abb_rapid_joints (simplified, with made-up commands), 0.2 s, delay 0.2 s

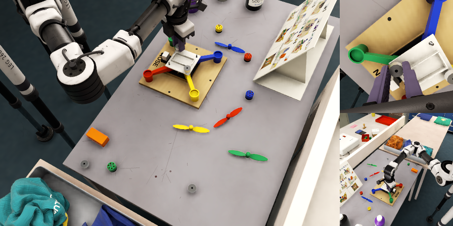R joints 37 94 -88 124 95 -89 20, 600 169 89, 0 0 -100, 92 -39 0, 21. Torso joints 537. Base. Camera 965 -440 896, -29 40 -87, 87 48 -7
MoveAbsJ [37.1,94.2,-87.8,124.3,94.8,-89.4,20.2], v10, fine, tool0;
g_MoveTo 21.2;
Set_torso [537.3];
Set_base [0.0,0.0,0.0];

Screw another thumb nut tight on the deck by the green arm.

MoveAbsJ [37.2,96.3,-88.8,124.3,95.9,-87.4,73.8], v50, fine, tool0;
g_MoveTo 0.0;
Set_base [0.1,0.0,0.0];
